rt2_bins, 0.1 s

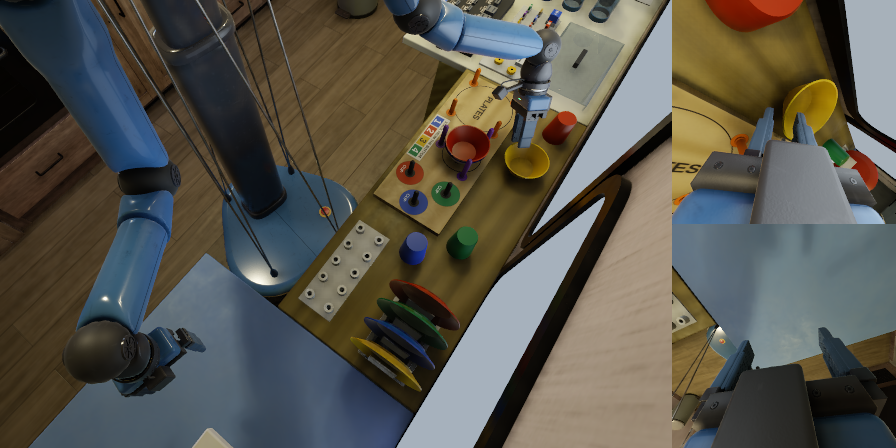R 399 -432 943, 0 0 -100, 0 -100 0, 94. L 486 510 813, 41 -32 -86, 67 -53 52, 30. Base. Camera 644 -232 1671, -32 24 -91, 66 75 -3

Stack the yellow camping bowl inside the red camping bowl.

0 128 128 128 128 128 128 0 128 128 128 128 128 128 254 128 128 128
